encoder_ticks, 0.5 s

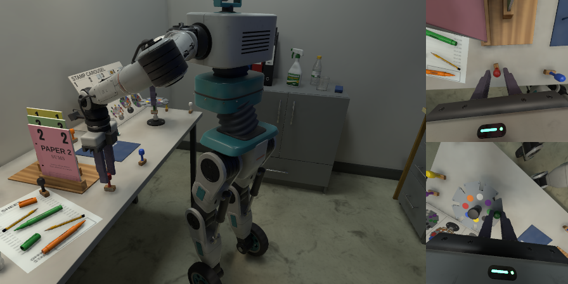R joints 91 -6 -103 71 -85 78 20, 445 89 894, 0 0 -100, -84 55 0, 21. L joints 89 134 -119 126 72 -66 29, 114 518 820, 0 0 -100, 56 -83 0, 37. Torso joints 389. Base. Camera -627 837 1313, 60 -67 -44, -74 -68 2
3085,1984,872,2861,1086,2931,2271,21,3062,3577,695,3477,2872,1299,2375,37,389,0,0,2048

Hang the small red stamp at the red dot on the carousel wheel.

3103,1992,885,2874,1097,2946,2275,32,3044,3592,740,3496,2897,1276,2363,13,389,0,0,2048
